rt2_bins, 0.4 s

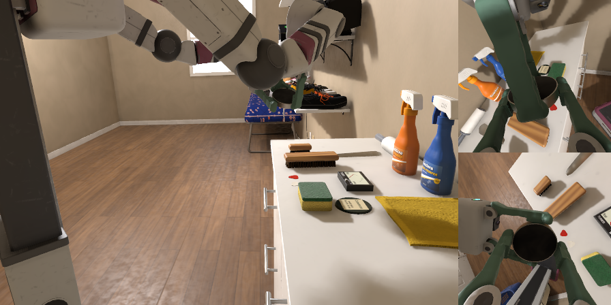R 516 -131 229, 22 43 -87, -9 -88 -46, 73. L 522 -124 211, -10 -88 -46, -97 19 -16, 73. Camera -143 -698 329, 60 75 -29, 77 -63 -4

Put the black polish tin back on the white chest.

0 128 128 128 128 128 128 79 128 128 129 128 128 128 24
